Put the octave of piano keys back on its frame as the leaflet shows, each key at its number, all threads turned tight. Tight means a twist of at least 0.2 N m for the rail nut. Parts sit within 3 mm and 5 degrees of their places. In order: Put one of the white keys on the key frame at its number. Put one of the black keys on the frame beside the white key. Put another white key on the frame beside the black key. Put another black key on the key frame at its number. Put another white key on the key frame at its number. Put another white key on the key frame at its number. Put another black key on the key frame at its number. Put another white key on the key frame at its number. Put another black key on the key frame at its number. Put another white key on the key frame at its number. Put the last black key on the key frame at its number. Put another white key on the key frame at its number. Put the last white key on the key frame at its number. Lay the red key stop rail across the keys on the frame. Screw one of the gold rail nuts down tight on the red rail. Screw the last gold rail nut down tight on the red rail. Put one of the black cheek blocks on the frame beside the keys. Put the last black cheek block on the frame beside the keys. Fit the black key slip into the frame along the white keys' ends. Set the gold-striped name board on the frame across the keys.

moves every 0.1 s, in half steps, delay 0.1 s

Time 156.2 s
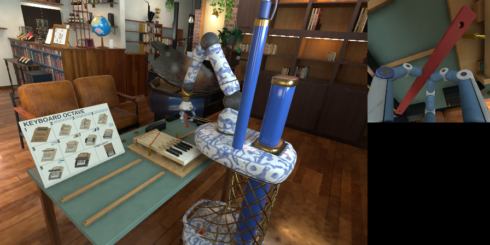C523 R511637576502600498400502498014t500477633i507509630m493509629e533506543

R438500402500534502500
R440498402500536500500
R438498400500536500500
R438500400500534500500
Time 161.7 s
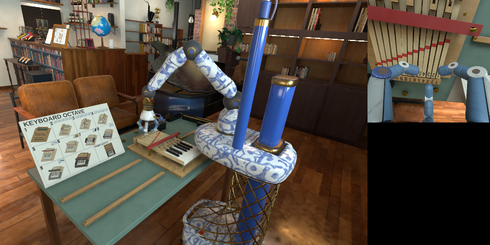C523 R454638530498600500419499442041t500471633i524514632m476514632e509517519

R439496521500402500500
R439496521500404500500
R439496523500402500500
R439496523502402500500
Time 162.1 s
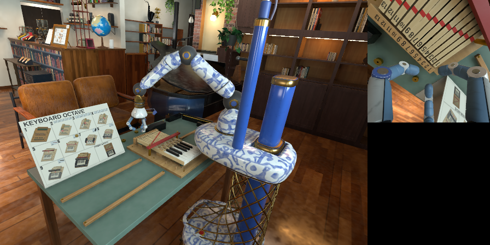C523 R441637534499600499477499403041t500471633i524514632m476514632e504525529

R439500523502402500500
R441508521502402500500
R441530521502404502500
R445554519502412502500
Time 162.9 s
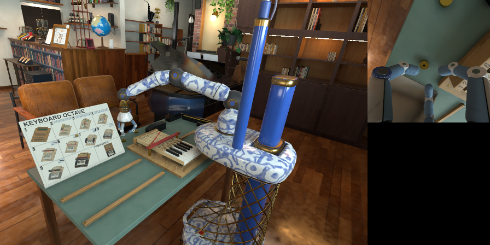C523 R418650543501600500586499449041t500471633i524514632m476514632e492556539

R496518500
hold
R500500500
hold
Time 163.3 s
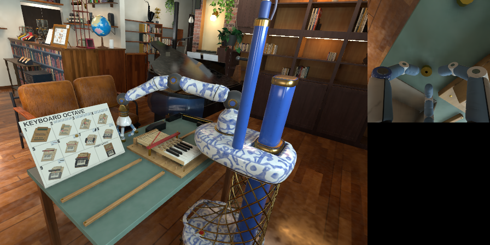C523 R417656543500600500590500456041t500471633i524514632m476514632e491561539

R500500498
R499506496
R497514494
R495524493
R495528493
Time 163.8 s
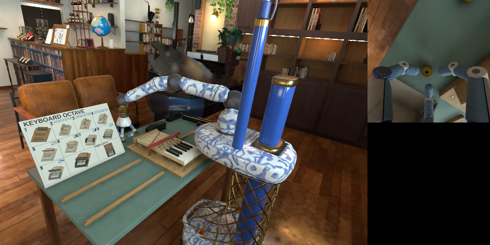C523 R416657542500600500590500456041t500471633i524514632m476514632e491563538

R499526496
R500520498
R500510500
hold
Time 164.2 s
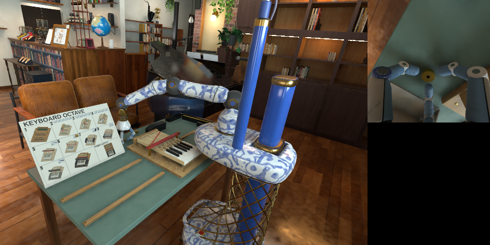C523 R416663541500600500590500456041t500471633i524514632m476514632e490567537

hold
R500500500
Rt500504500i498499501m502499501
Rt500506500i496498501m504498501
hold
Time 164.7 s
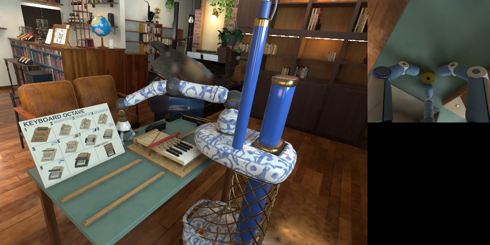C523 R416663541500600500590500456040t500472633i524514632m476514632e490568537

Rt500504500i495497500m505497500
Rt500503500i495497500m505497500
Rt500503500i495497500m505497500
Rt500503500i495497500m505497500
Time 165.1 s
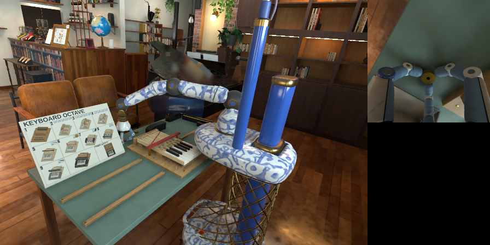C523 R416663541500600500590500456028t500478633i519511633m481511633e490568537

Rt500504499i495497499m505497499
Rt500499499i500500499m502498499
Rt500502497i495497496m505497496
Rt500506496i490494493m509494493
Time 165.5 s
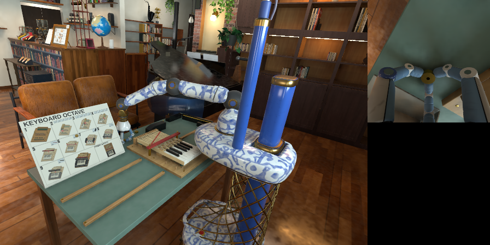C523 R416663541500600500590500456022t500479633i516510634m484509633e490567537

Rm509495494
Ri492495495m508496495
hold
Rm507496496
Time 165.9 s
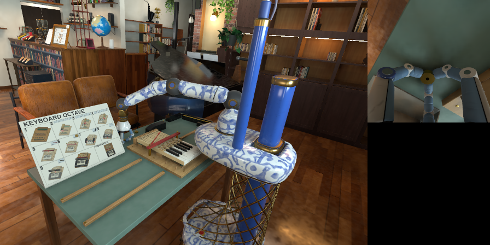C523 R416663541500600500590500456020t500479632i515509632m486508632e490568537

hold
hold
R500486500
R502470498500498500500
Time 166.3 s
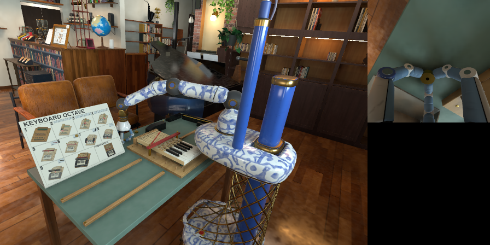C523 R415663541500600500590500456020t500479632i515509632m486508632e490568537

R516448488500492500500
R531434474500484500500
R552434456502474500500t500507496i492494495m508495495e527390495
R570444440502464500500t500508496i491493494m509495494
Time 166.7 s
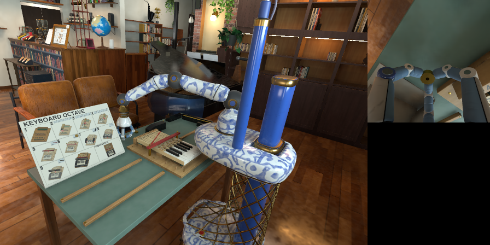C523 R419654538499600500592501461020t500479632i515509632m486508632e492556538

R581452431500460498500t500509495i490492493m510494493
R581456431500460498500
R581462429500460498500m510493493
R583468428500458498500
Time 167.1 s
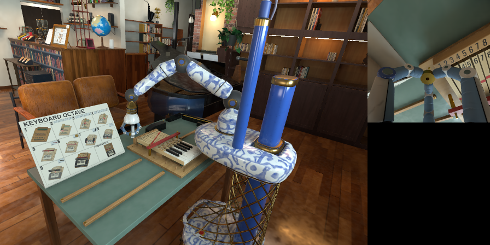C523 R434643526498600501599502487019t500480632i515508632m486508632e500534535

R588476426500458498500
R586486426500458500500e535456492
R581494429500460500500e527466491
R572498438498464498500e522472485
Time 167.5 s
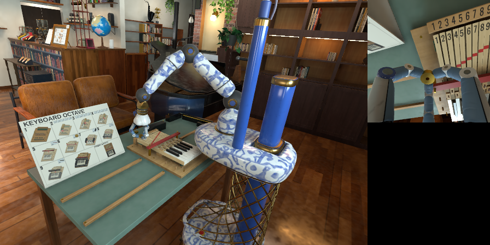C523 R452638510497600502598503517019t500480632i515508632m486508631e509521532

R554498454498472498500e514480486
R534500470500484498500t500508496i491493494m508494495
R516500486500492500500t500507496i493494495m506495496
Rt500506496
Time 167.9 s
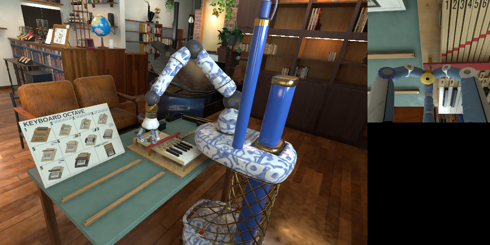C523 R464638501497600501593503536019t500480632i515508632m486508631e512516529

R500500500498500498500
hold
hold
R500504504
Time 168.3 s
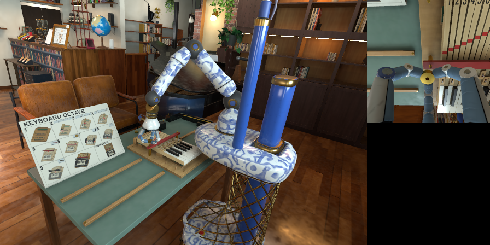C523 R464638500497600501593502537020t500479632i515508632m486508632e512516529

R499508508500500498500e494510515
R499512510499500496500e491518523
R499514510499500496500e489518521
R501516508e490516513
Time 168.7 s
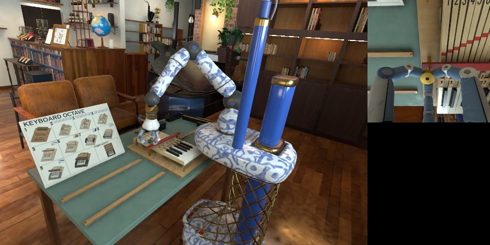C523 R464640501499600500593501537020t500479632i515508632m486508632e511518531

R500516502
R500516500
R500512500
hold
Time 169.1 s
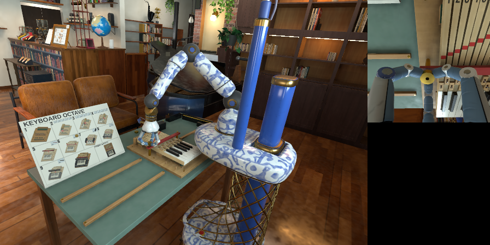C523 R464643502500600500593500538020t500479632i515508632m486508632e509521533

hold
Ri494494496m506495496
hold
R500500502500504500500
R500498502500520500500
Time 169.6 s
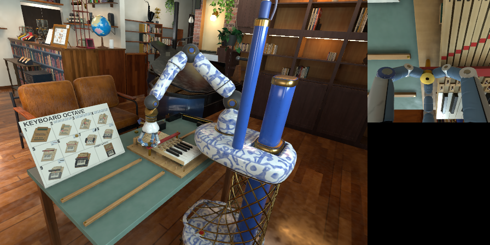C523 R464644502500600500593500537020t500479632i515508632m486508632e508521533

R498496500500540500500t500507496i493494495m507495495
R498496500500574500500t500509495i492493494m508494494
R498496500498602500500i490493493m509493493
R498496500498616500500t500510495m510492493
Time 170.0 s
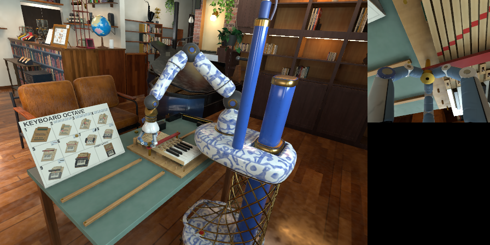C523 R464644502500600500600500498020t500479632i515507632m486508632e509520530

R500496502500618500500i490492493
R500496500500618500500
R500496500500620500500e506488452
R500498500500620500500
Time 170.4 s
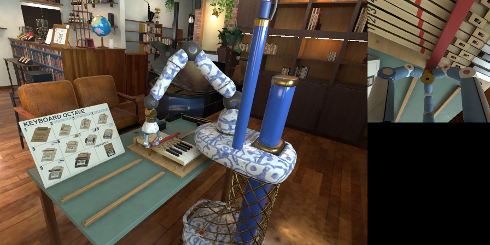C523 R464644501500600500565500424019t500480632i514508632m485508632e509518522

R502498500500618500500
R502498500500618500500
R502498500500618500500
R502498500498618500500
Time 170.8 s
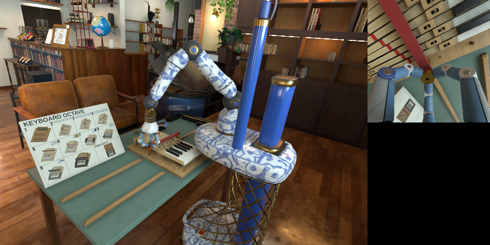C523 R463644501500600500484500401019t500480632i514508632m485508633e510516513

R502498500498618500500
R504498500500620500500
R504498500500620500500e506500450
R504498500500618500500
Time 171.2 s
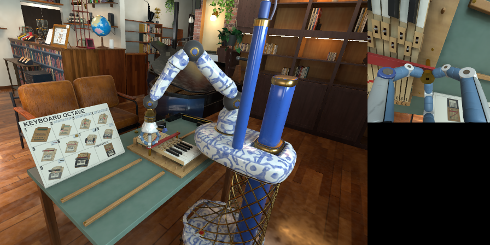C523 R463644501500600500414500448019t500480632i514508632m485508633e511516505

R504498500500618500500
R504498500500618500500
R504498499500618500500
R504498499500618502500
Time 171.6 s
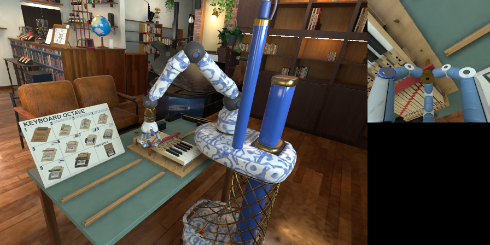C523 R462644502500600500405500531019t500480632i515508633m485508633e511517496

R504498499500618502500m510491491
R504498499500620500500
R502498498500618500500
R502498498500618500500
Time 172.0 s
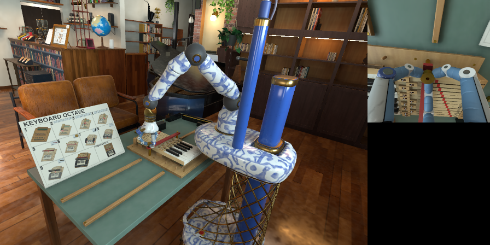C523 R463644502500600500462500592019t500480632i515508633m486508632e512519489

R502498498500618502500e510518453
R502498498500618500500
R502498498502618500500
R502498498502618500500
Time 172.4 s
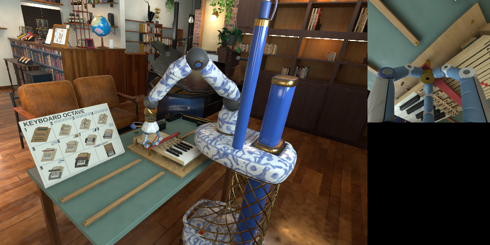C523 R463644502500600499545500589019t500480632i515508633m486508632e514523480

R502498498500618502500
R502498500500618502500
R502498500500610500500
R502498500500570500500
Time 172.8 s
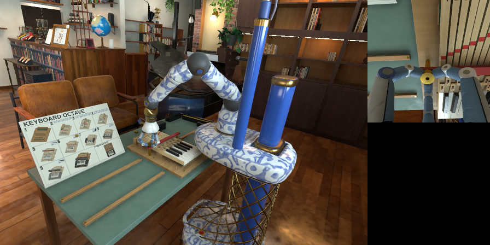C523 R463644502500600500597500524019t500480632i515508633m486507632e515527472

hold
hold
hold
R500498502500494500500t500505497i495496496m505496496
R500496502500486498500t500500501i499500500m501500500
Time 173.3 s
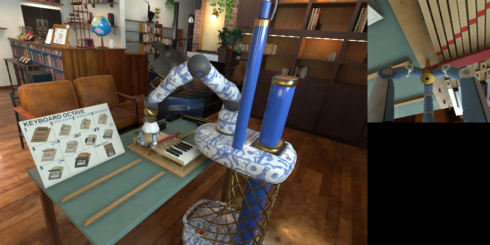C523 R463644502500600500600500503019t500479632i514508633m485507632e516529469

R498496502500468498500t500499500i501500500m499500500e498498502
R496498501500450500500t500498500i502500500m499501500
R496498501500422500500t500498499i502500499m499501499
R498498502500396500500t500497499i502500499m499501499
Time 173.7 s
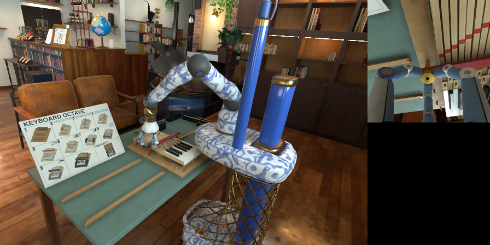C523 R463644502500600500597500524024t500478633i516510634m483508633e515528470

R498500502500384500500t500496500i507504499m495504499
R498500502500382498500t500498500i506504500m495505499
R498500500500382498500i504503500e494482535
R500500498500382498500m499501500
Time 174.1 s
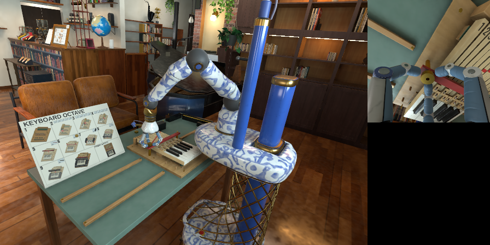C523 R463644502500600500550500587033t500474632i521512632m479512632e514523478

R500498498498382500500
R498498498498384500500
R498498500500384500500
R500500498500382498500
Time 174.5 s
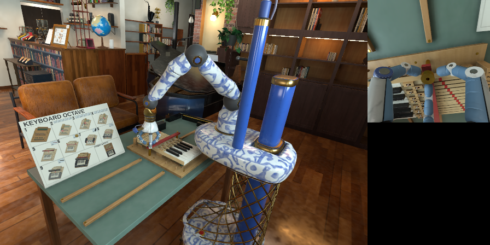C523 R462644502500600500467500594035t500474632i522513633m478513632e513519486

R502500498500382498500e496492536
R500500498500384500500
R500498498500382500500
R502498498500382498500
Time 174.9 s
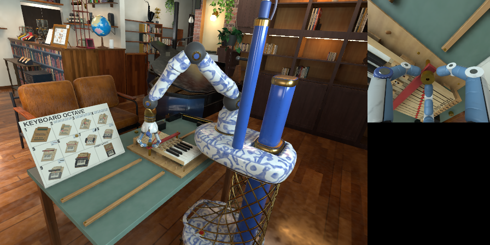C523 R463644501500600500407500536035t500474632i522513633m478513632e512517494

R502500500500384498500
R502500498500384498500
R502500500500382500500
R502500500500384500500
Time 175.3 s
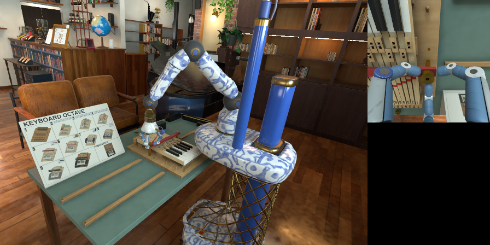C523 R463644501500600500412500452035t500474632i522513633m478513632e511516503

R502500500500384500500e496500534
R502500500500384498500
R502500502500382498500
R502498502500382500500
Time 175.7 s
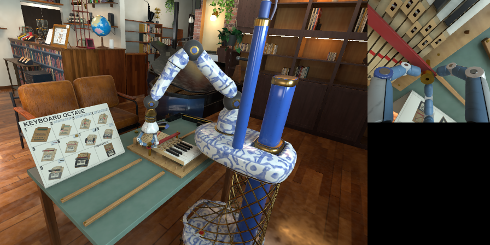C523 R463644501500600500479500402035t500474632i522513633m478513632e510516511

R502498502500384500500
R502500502500384500500
R500500502500384500500
R500500502500384500500e498508536
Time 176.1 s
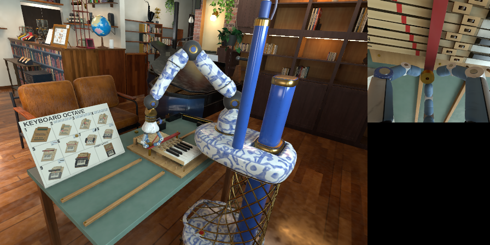C523 R464644502500600500561500421035t500474632i522513633m478513632e509517520

R500500502500384500500
R500500502500382500500
R500500504500382500500
R498500502500390502500
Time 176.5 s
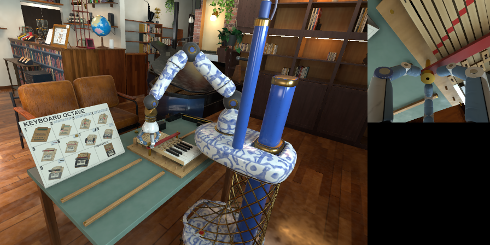C523 R464644502501600500600499495035t500474632i522513633m478513632e509520528

R498500500500430502500
hold
hold
hold
